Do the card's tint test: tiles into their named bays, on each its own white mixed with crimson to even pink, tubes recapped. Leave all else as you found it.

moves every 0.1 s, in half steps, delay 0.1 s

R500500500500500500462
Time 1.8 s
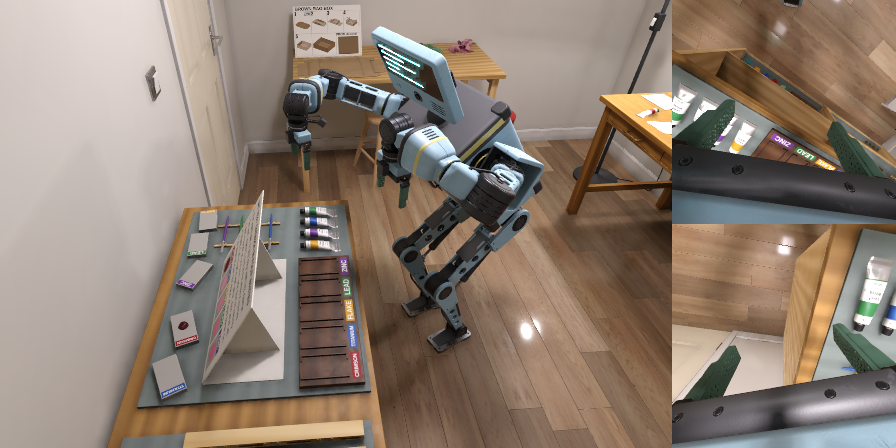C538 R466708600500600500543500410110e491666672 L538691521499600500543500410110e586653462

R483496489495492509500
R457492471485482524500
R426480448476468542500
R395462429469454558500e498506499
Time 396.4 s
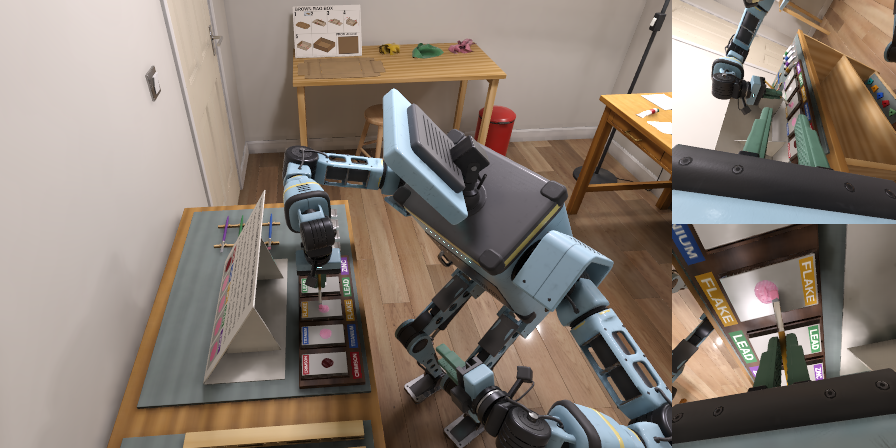C538 R486722462499598519400500494008e472668527 L550694386457520588521597489028e648704347

R519500513e502492504
R521500488
R512500469
R497500464
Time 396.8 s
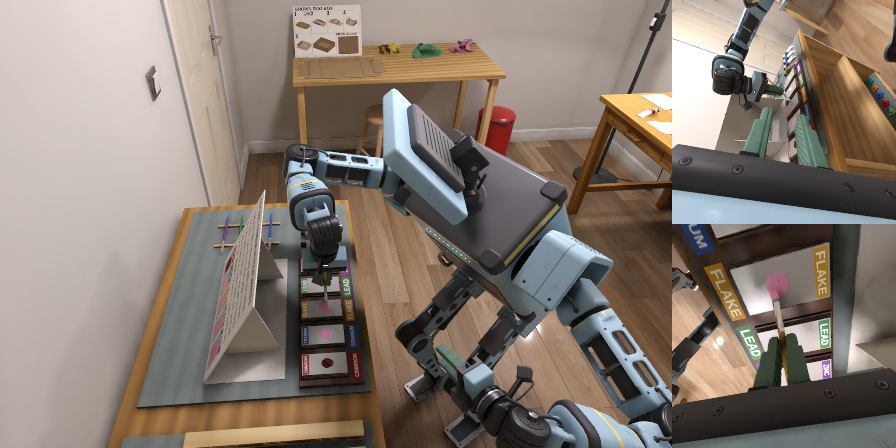C538 R490722460499598519400500494008e473667525 L551694386457520588521597489028e648704347

R482502481
R476502504
R484502525
R497500538
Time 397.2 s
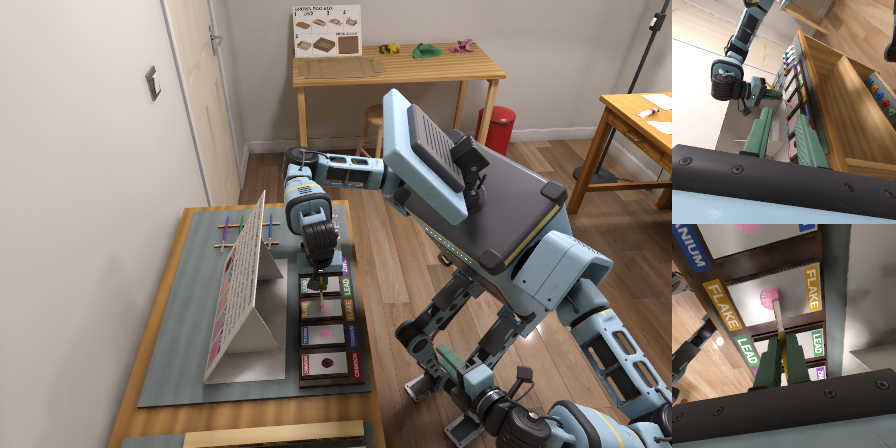C538 R486722459499598519400500494008e473668524 L550694386457520588521597489028e648704347

R512500529
R523500508
R521500482
R509500463
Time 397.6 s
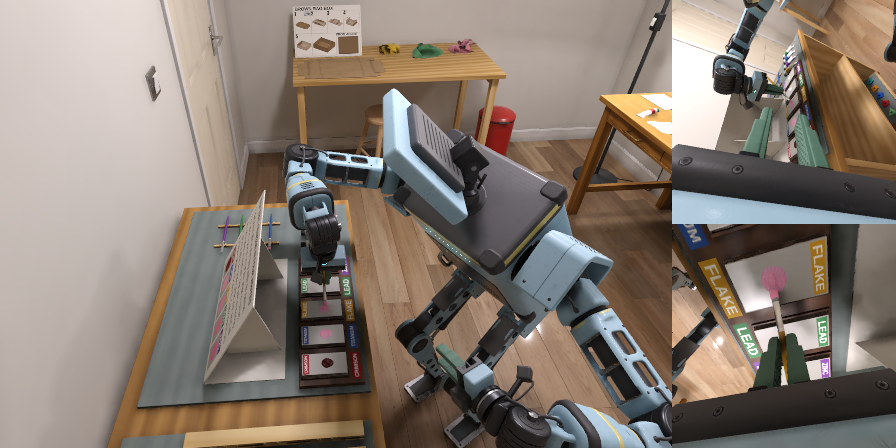C538 R489722463499598519400500494008e472668529 L550694386457520588521597489028e648704347

R493500464
R480500481
R477500510
R483500533e499494538
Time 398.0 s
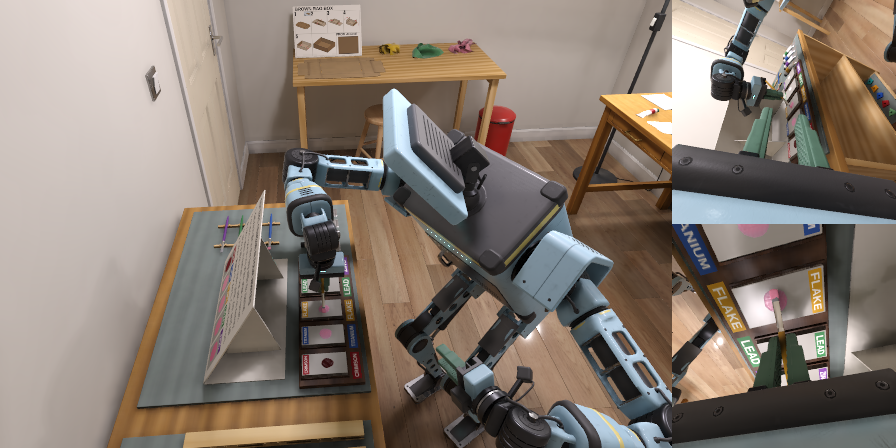C538 R487722459499598519400500494008e472668524 L550694386457520588521597489028e648704347

R501500538
R516500529
R522502502
R520500476
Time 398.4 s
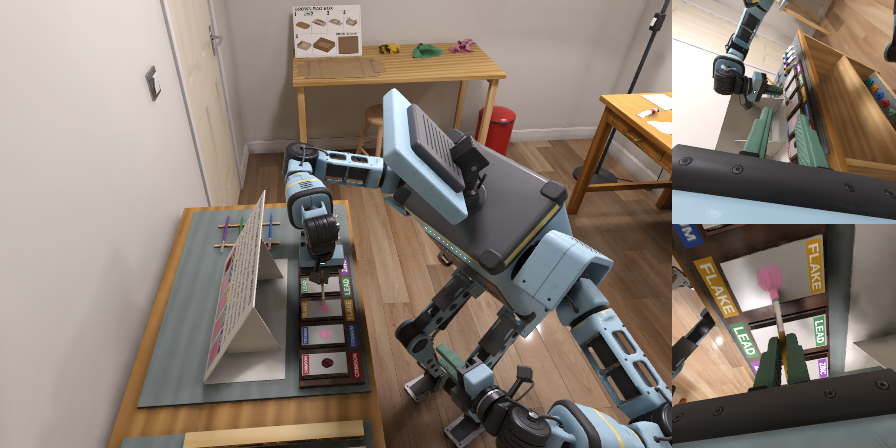C538 R488722465499598519400500494008e472668530 L550694386457520588521597489028e648704347

R507500463
R489500465
R479500488
R477500514
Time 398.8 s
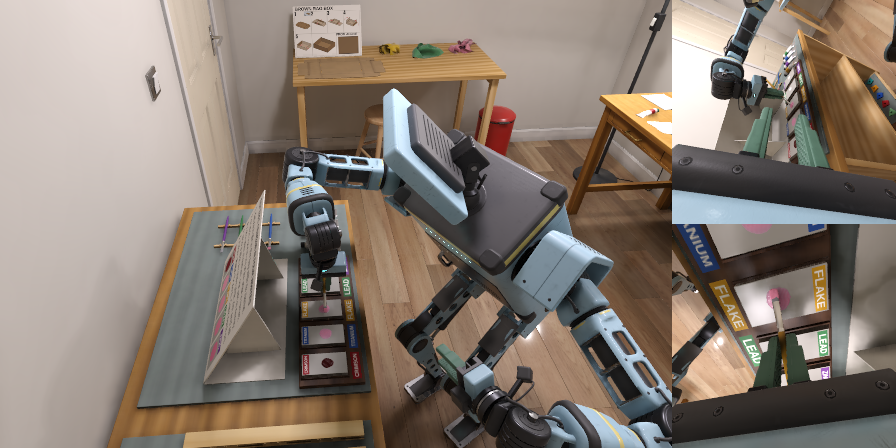C538 R488722458499598519400500494008e473668523 L550694386457520588521597489028e648704347

R487502535
R503502542
R518500525
R526500498
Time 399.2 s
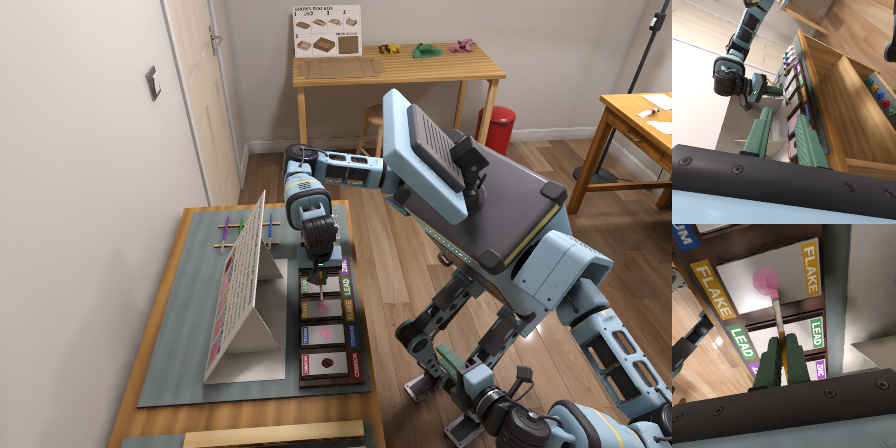C538 R487723465499598519400500494008e472668529 L550694386457520588521597489028e648704347

R518500470
R505500457
R486500469
R475500490e502496496
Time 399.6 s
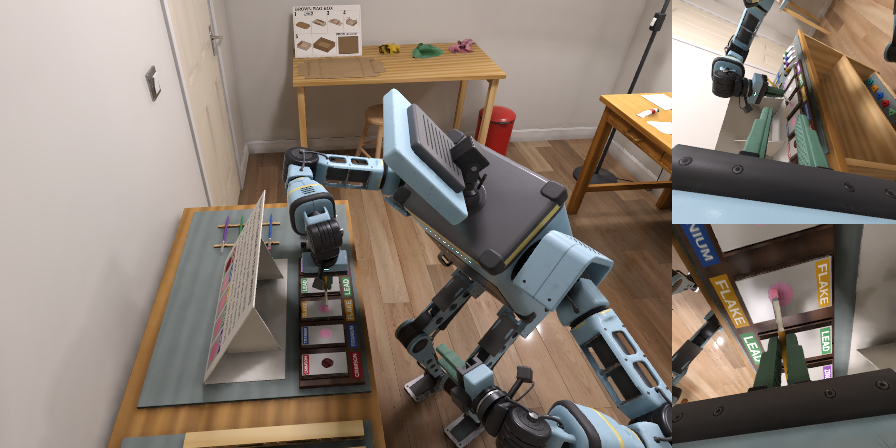C538 R490722458499598519400500494008e472668524 L550694386457520588521597489028e648704347

R478500520e500492524
R489500541e498500544
R507500540e499502536
R522502522
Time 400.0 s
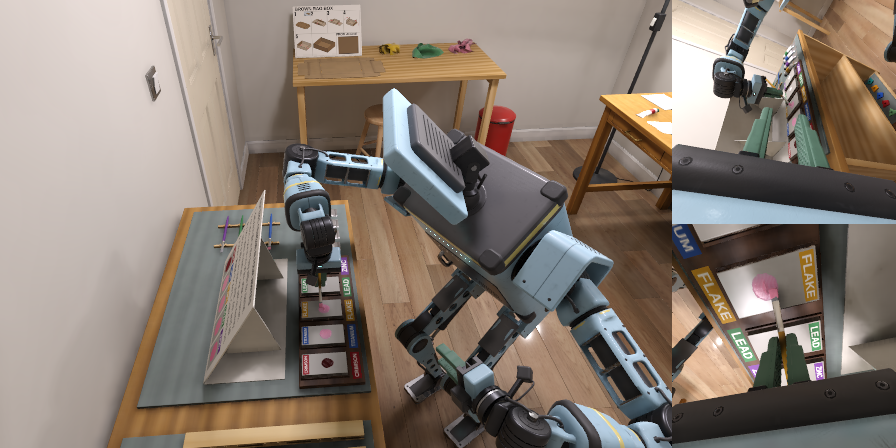C538 R486722464499598519400500494008e472668528 L550694386457520588521597488028e648704347

R523500490
R517500465
R501502458
R484500469
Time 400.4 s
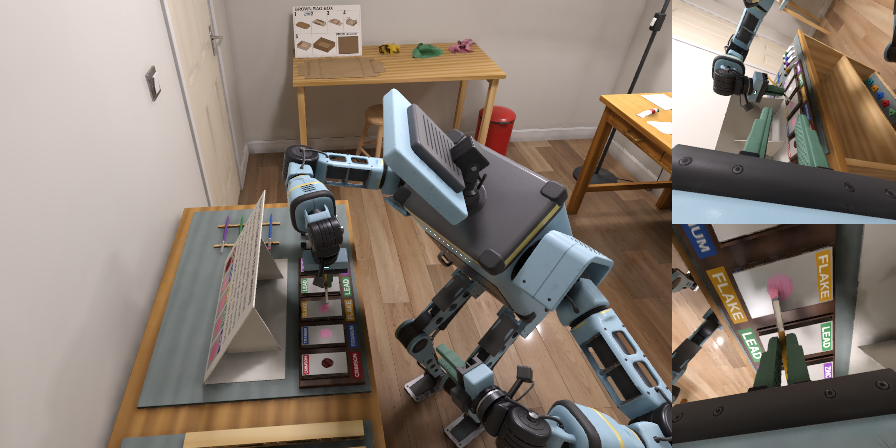C538 R490723460499598519400500494008e472668526 L551694386457520588521597489028e648704347

R476500500
R478500528
R493500543
R509500539
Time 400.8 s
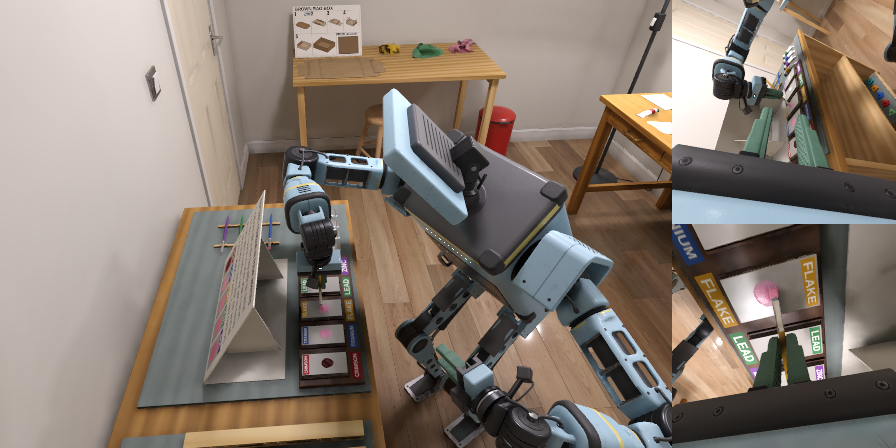C538 R486723462499598519400500494008e472668526 L550694386457520588521597489028e648704347

R521500512
R525500488
R517500485
R507500493
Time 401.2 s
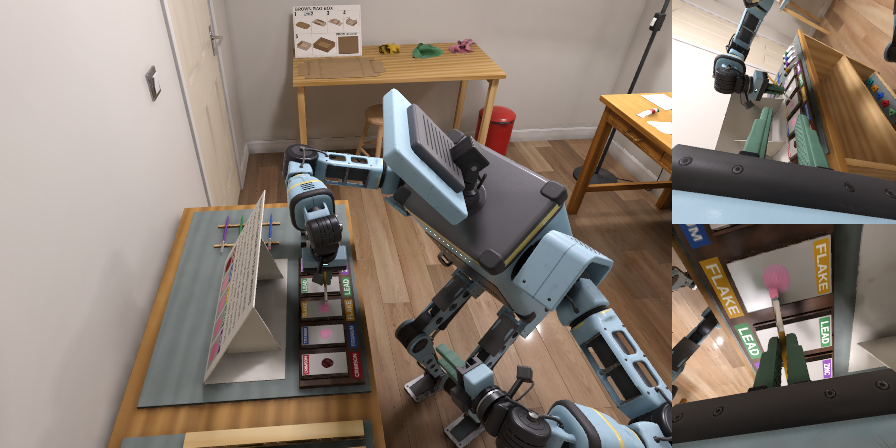C538 R490723464499598519400500493008e472669529 L551694386457520588521597489028e648704347

hold
hold
R496500476e502492480
R491500459
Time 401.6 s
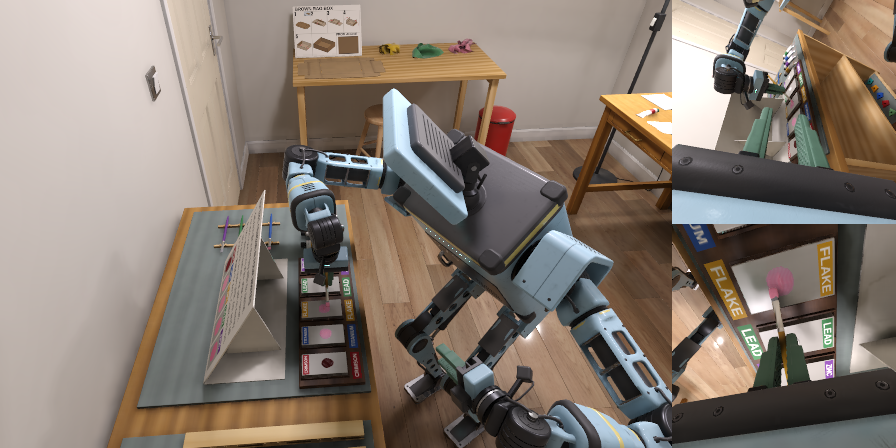C538 R490723463499598519400500494008e472669528 L550694386457520588521597489028e648704347

R482500473
R474502504
R483502533
R496500546
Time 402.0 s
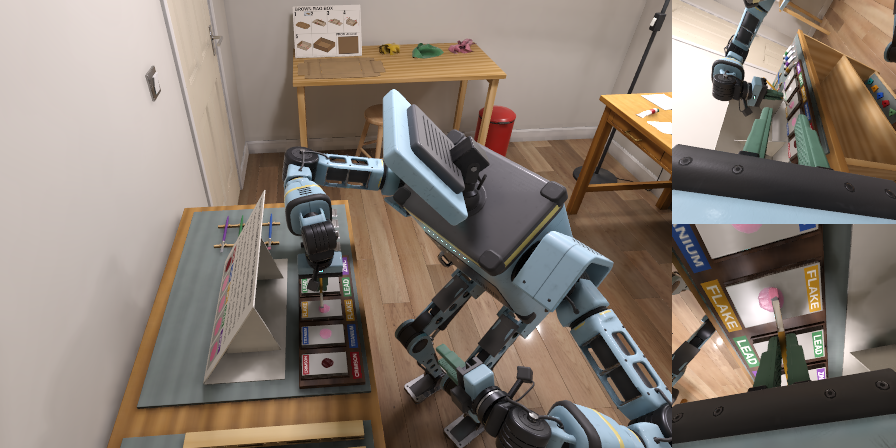C538 R486723460499598519400500494008e473668524 L550694386457520588521597489028e648704347

R513500533
R523500510
R520500478
R509500457
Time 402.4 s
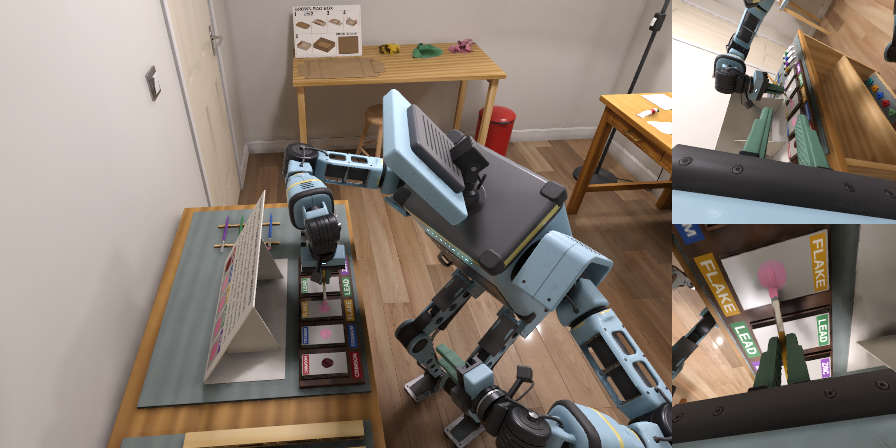C538 R489723465499598519400500494008e472668530 L550694386457520588521597489028e648704347

R493500460
R482500479
R481500512
R485500537e499498538
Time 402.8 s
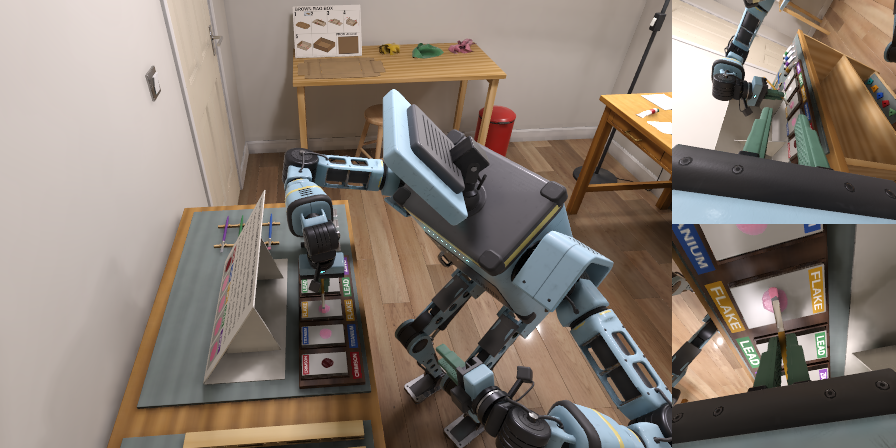C538 R487723459499598519400500494008e472669525 L550694386457520588521597489028e648704347

R499500542e499496542
R515500531e500498528
R520502502e500498500
R518502472
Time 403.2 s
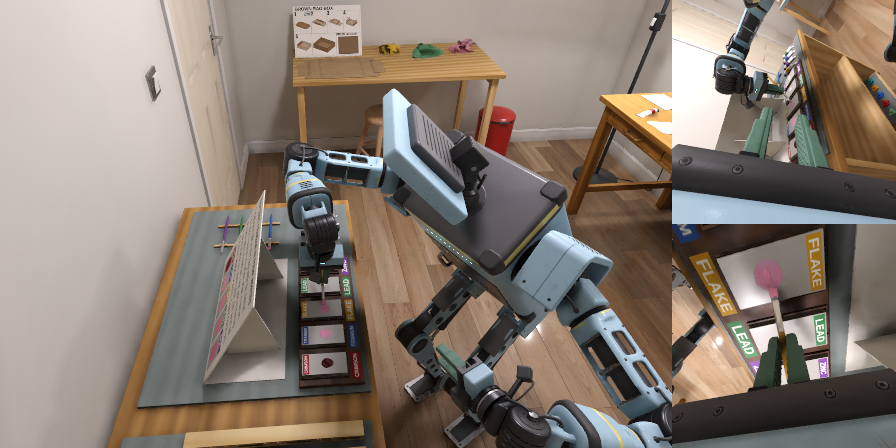C538 R488723466499598519400500494008e472668531 L550694386457520588521597488028e648704347

R505500457
R491500461
R483500487
R481500518
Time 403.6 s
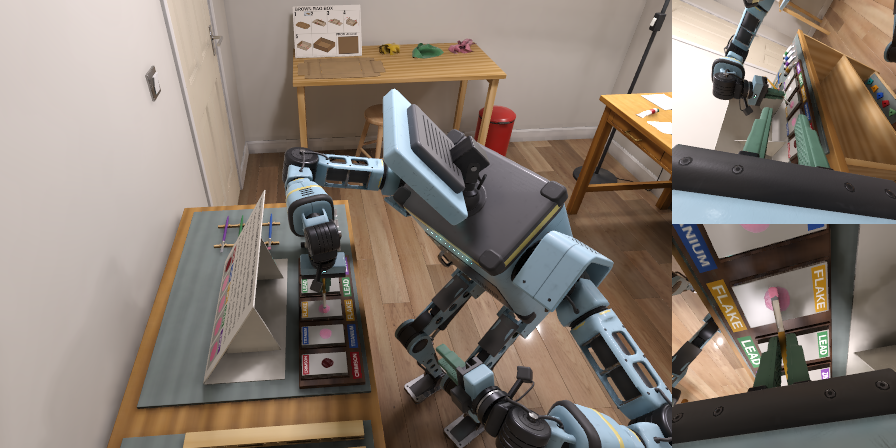C538 R488723458499598519400500494008e473668524 L550694386457520588522597489028e648704347

R489500539
R503502544
R514500523
R518500497
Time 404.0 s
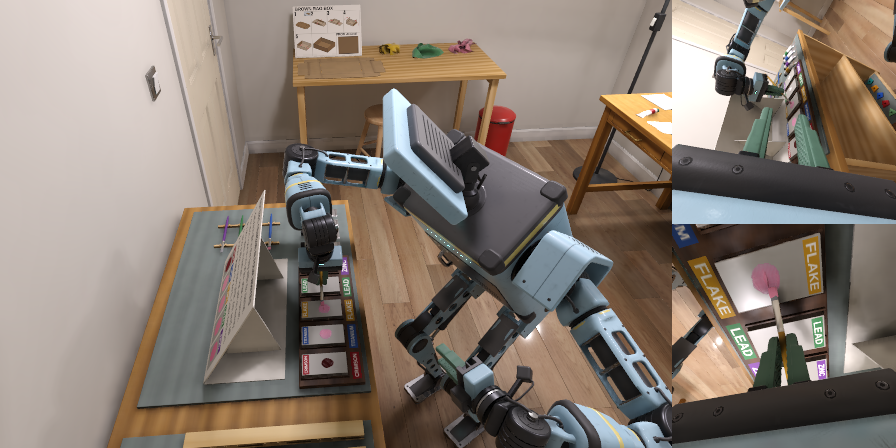C538 R488723466499598519400500494008e472669531 L550694386457520588521597488028e648704347

R512500469
R502500456
R493500468
R487500493
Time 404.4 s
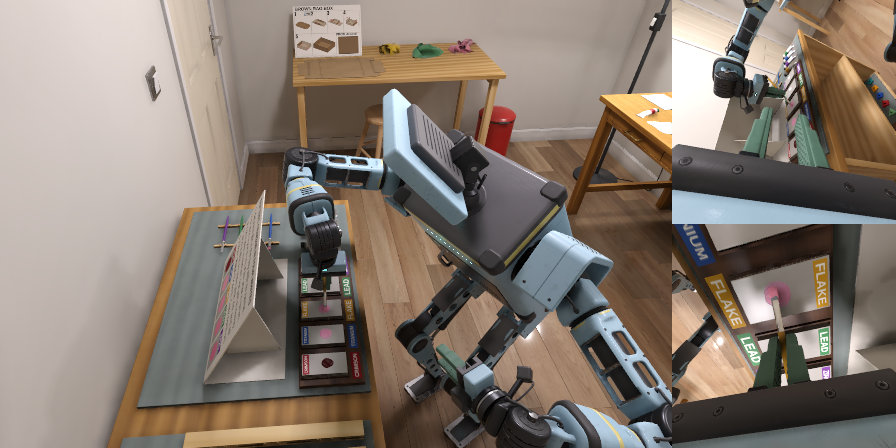C538 R489723459499598519400500494008e472669525 L550694386457520588522597489028e648704347

R488500523e500494526
R491500543
R501500538
R510502519
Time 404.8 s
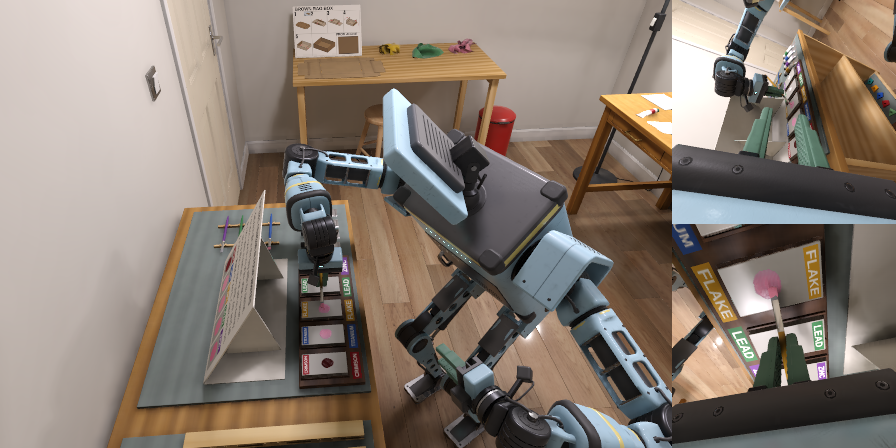C538 R487723464499598519400500494008e472668529 L550694386457520588521597489028e648704347

R511500489
R509500465
R503502460
R494502470
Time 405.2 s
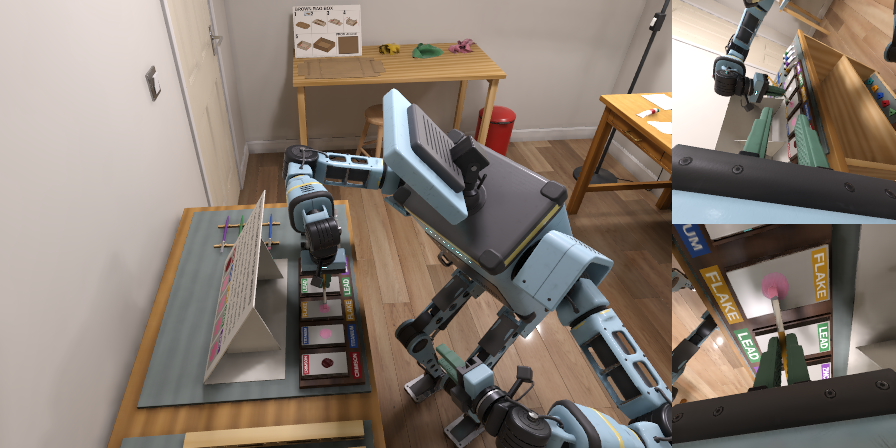C538 R489723461499598519400500494008e472668527 L550694386457520588521597489028e648704347

R490500501
R492500527
R497500540
R501500536
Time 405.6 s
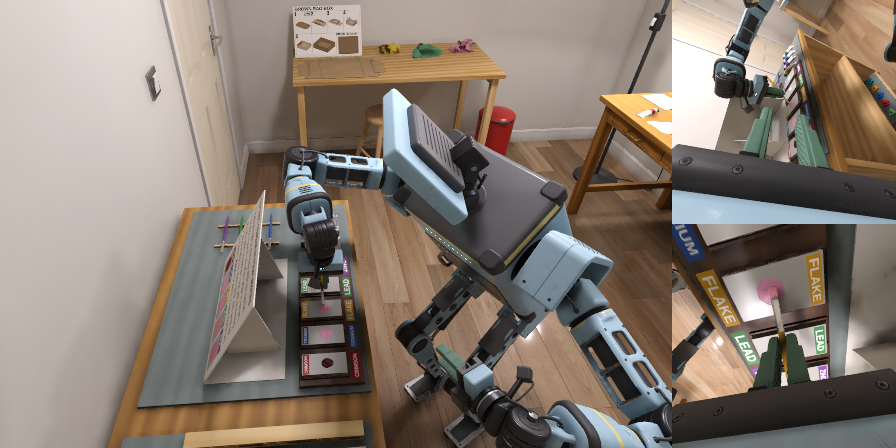C538 R487724463499598519400500494008e472669527 L550694386457520588521597489028e648704347

R505500512
R507498487
R505490482
R495482490
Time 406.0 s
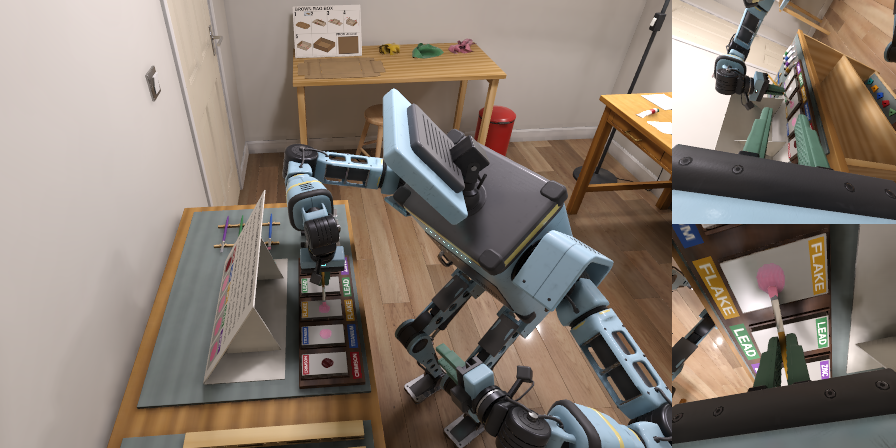C538 R488723464499598519400500494008e472669530 L550694386457520588521597489028e648704347

R470476496
R448478498e502488506
R460486499
hold
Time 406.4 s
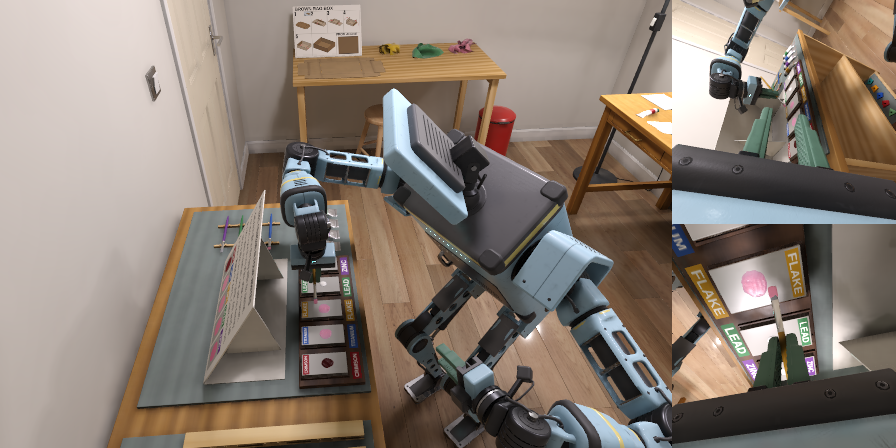C538 R481719463499598519400500494008e473667529 L550694386457520588521597489028e648704347

hold
R500500500
R500498502
R498488506498500500500
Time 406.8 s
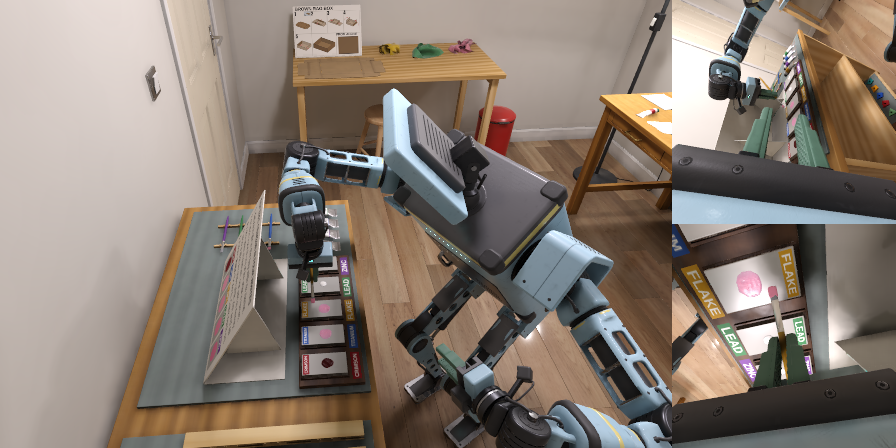C538 R480718463499598519400500494008e473667530 L550694386457520588521597489028e648704347

R497476518496500500500
R492474551488500499500
R485482585480500498500
R480490608474500498500
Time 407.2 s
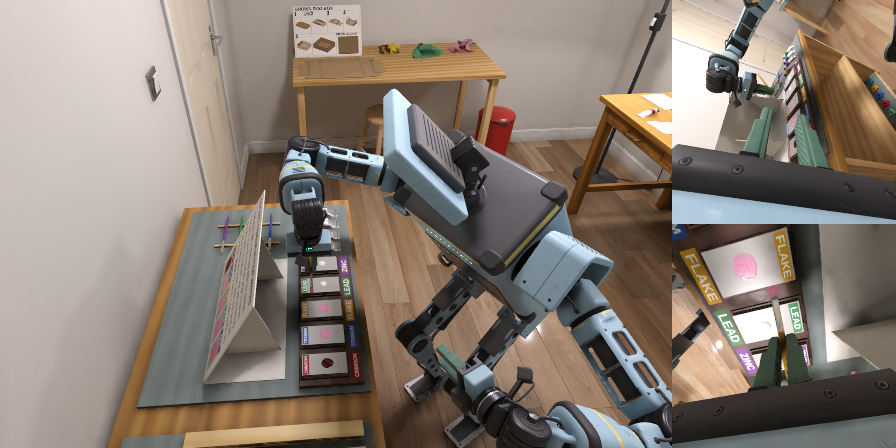C538 R479714471499599512400500494008e473666537 L551694386457520588521597489028e648704347

R481496616472500498500
R481498616472500498500
R479496616472500498500
R477496614470500498500
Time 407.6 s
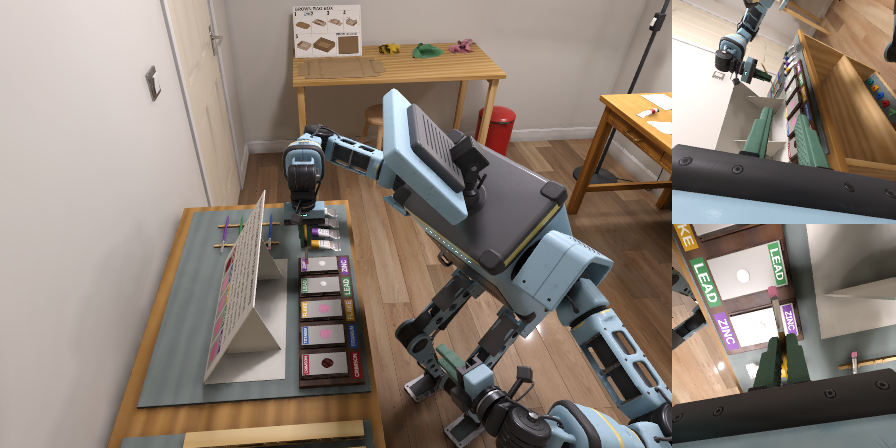C538 R475713496500600490400500493008e483673572 L550694386457520588521597489028e648704347

R473496611468500497500
R454496598464500497500
R430496582460500497500e577526560
R411498571470500496500e536516527
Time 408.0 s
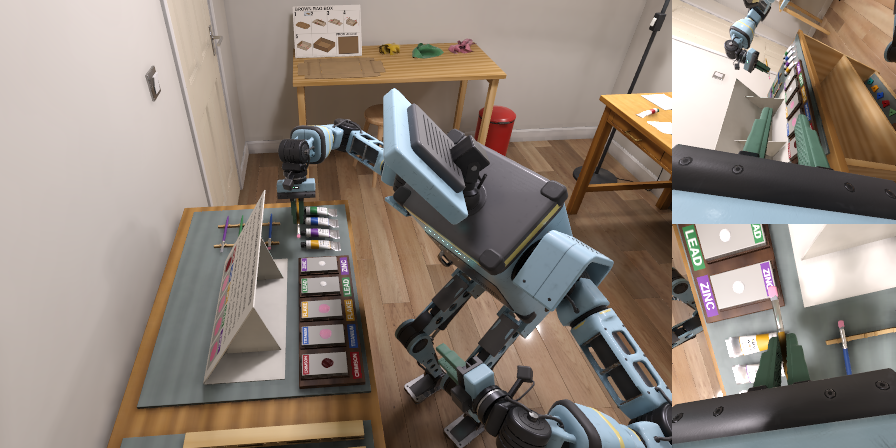C538 R467712518502593464400500493008e505682598 L551694386457520588521597489028e648704347

R399502562482500497500e500504502
R395518544492500501500e472494482
R400538526
R408560505502500500500
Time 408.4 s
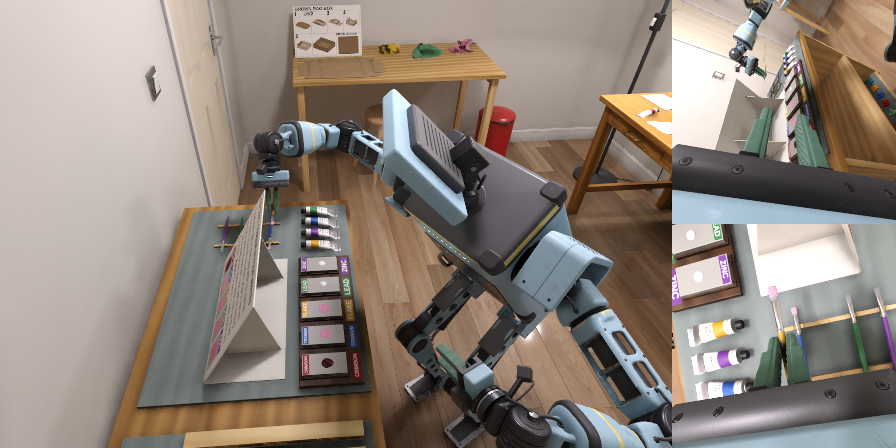C538 R445714530503588452400500494008e508683599 L551694386457520588521597488028e648704347

R421574490
R447578488
R473570492
R494556494
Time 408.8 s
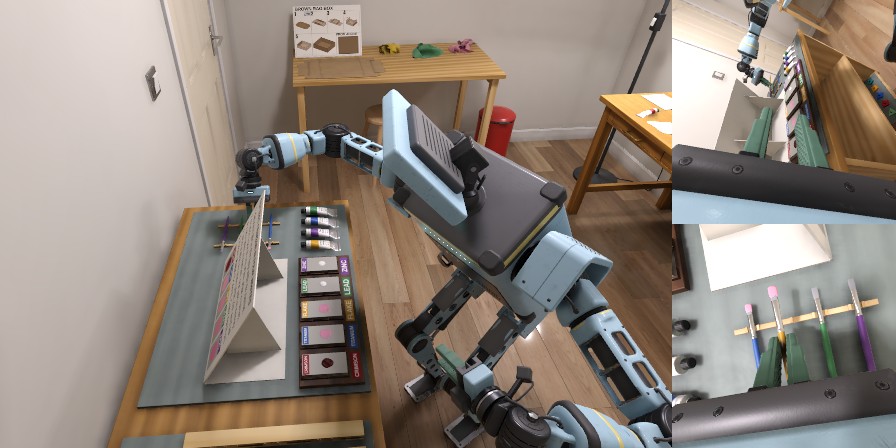C538 R431730530503588452400500494008e498683592 L550694386457520588522597489028e648704347

R500542496
R500526498
R500516500
hold
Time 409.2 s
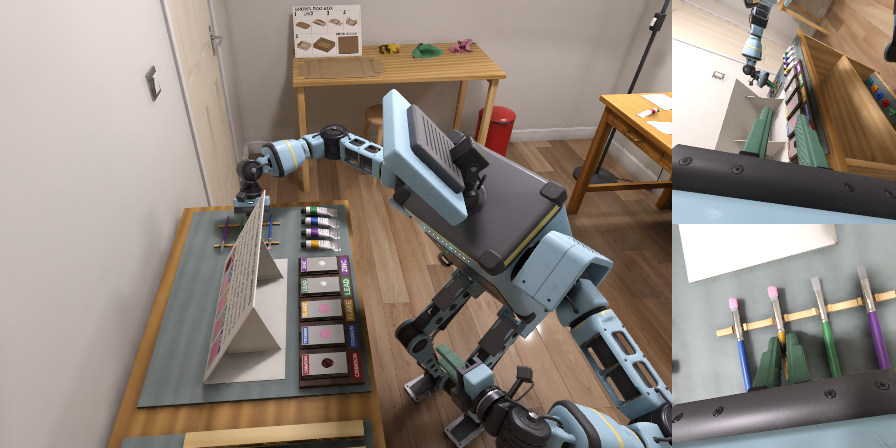C538 R430737530503588453400500494008e497684591 L550694386457520588521597489028e648704347

hold
hold
R500500498498500500518
hold
R500500500500500500500
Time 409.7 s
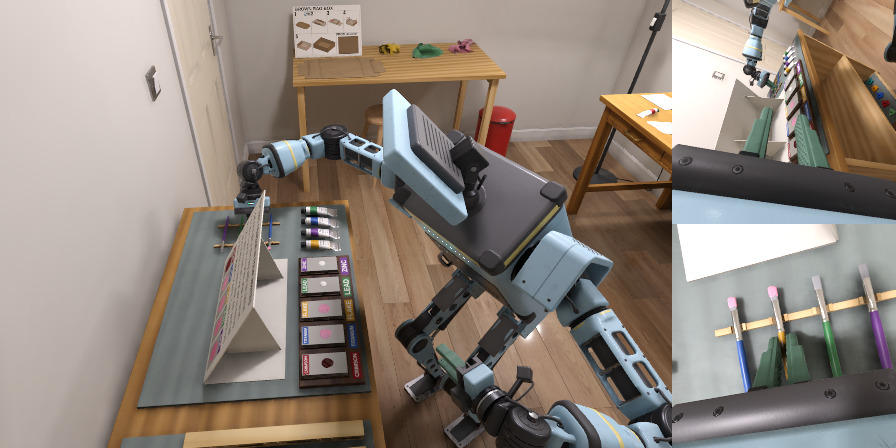C538 R430738529503588452400500494009e497684591 L550694386457520588521597489028e648704347

hold
R500488504
R499466510
R499450514
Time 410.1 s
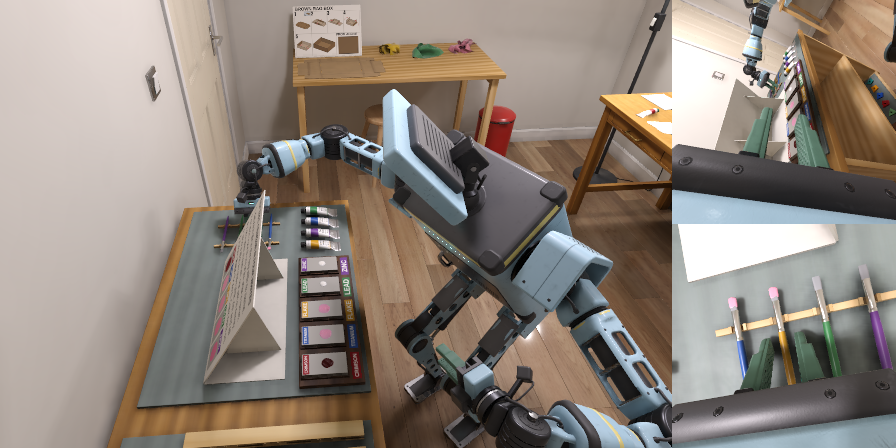C538 R430737530503588452400500494026e497684591 L550694386457520588521597489028e648704347

R499446514
R489458511494500498500
R472478506482500499500
R456494503472500498500
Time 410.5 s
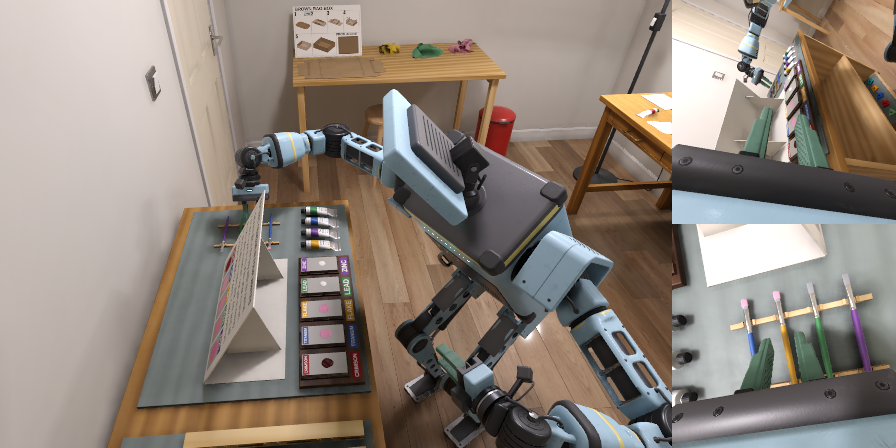C538 R428726533503586449400500494026e497683591 L551694386457520588521597489028e648704347

R446500504461500495500
R452504504466500497500
R472512504482500499500
R492512501494500500500
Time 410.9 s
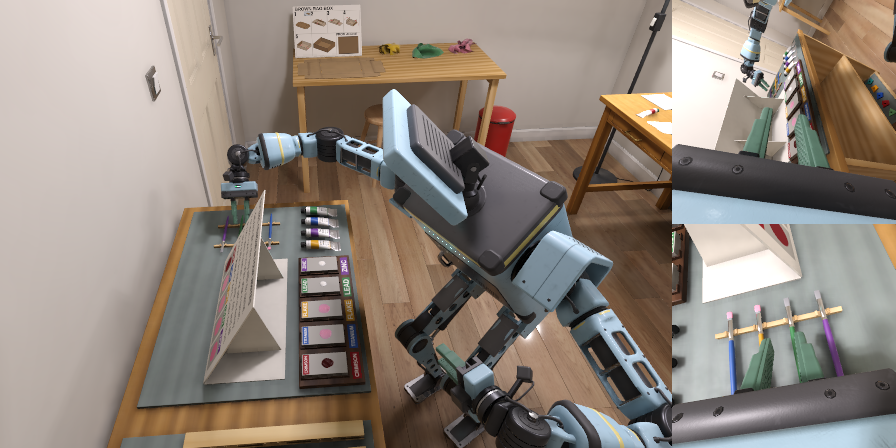C538 R419726534505572431400501494026e493685586 L550694386457520588522597489028e648704347

hold
hold
hold
R500510496
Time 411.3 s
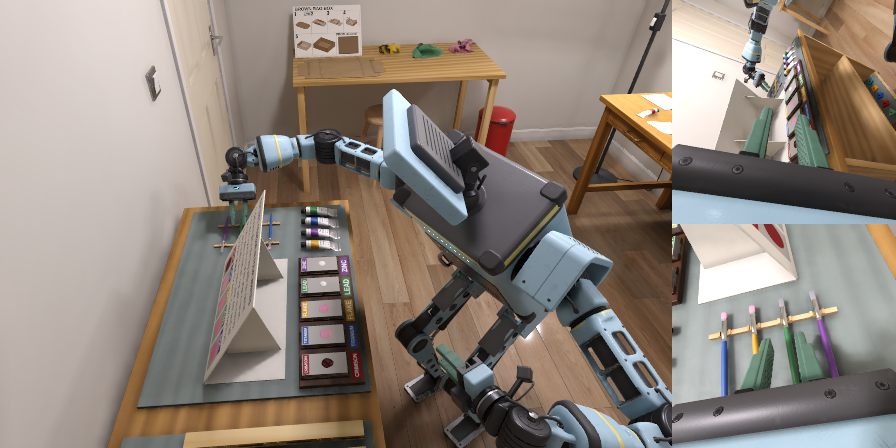C538 R418728534505570429400500494026e492685585 L550694386457520588521597489028e648704347

R499520492
R499532486
R499538484
R499534482
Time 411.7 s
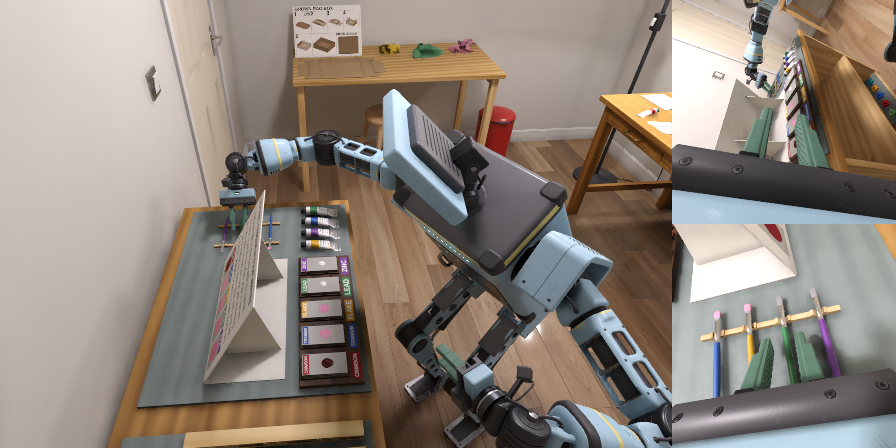C538 R418733532504571429400500494026e491686585 L550694386457520588521597489028e648704347

R501526484
R501516488
R502508494
R500504496
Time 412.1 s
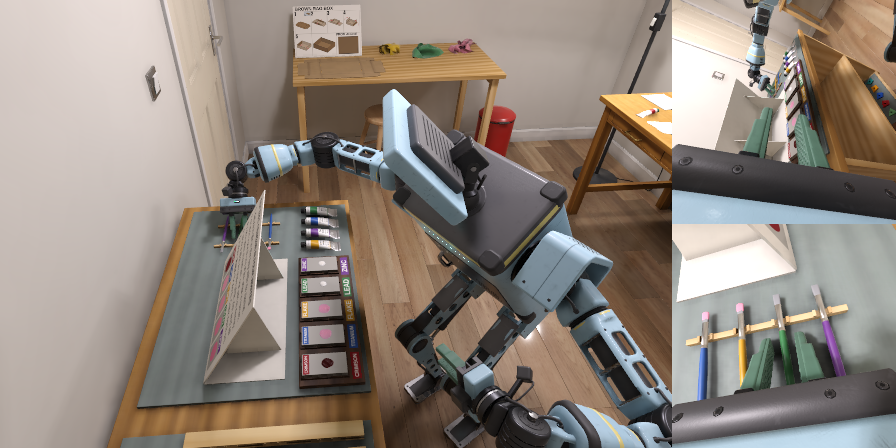C538 R418738529504571429400500494026e490688583 L550694386457520588521597489028e648704347

hold
R500500500
R500500500500500500496
hold
R500500500500500500496
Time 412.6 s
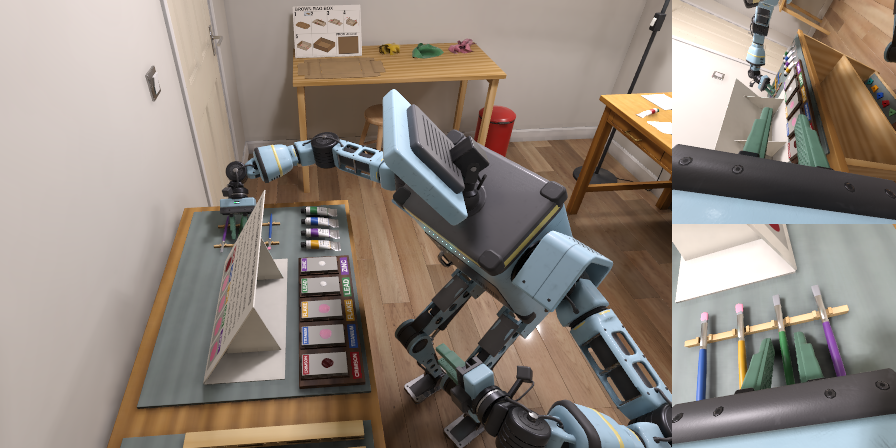C538 R418738528504571429400500494022e490688583 L550694386457520588521597489028e648704347

R500500500500500500496
hold
R500500500500500500496
hold
